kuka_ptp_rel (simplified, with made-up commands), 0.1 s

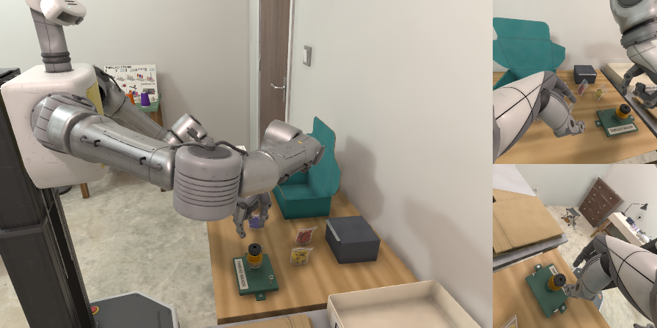R joints 63 68 -68 96 -81 114 23, 470 -351 149, 3 -1 -100, -94 -33 -2, 26, tips 14 21 134, 16 81 136, 7 47 80, -11 43 72. L joints 42 14 -65 126 8 -86 103, 473 -168 161, -3 -63 -78, -100 4 0, 28, tips 14 -20 134, 17 -82 135, 7 -47 81, -11 -43 71. Torso joints 721. Base. Camera 260 -990 636, 27 87 -42, 95 -30 -1

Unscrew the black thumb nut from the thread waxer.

R: PTP_REL {A1 0.59, A2 0.01, A3 -1.13, A4 -0.39, A5 0.55, A6 -0.48, A7 -0.06}
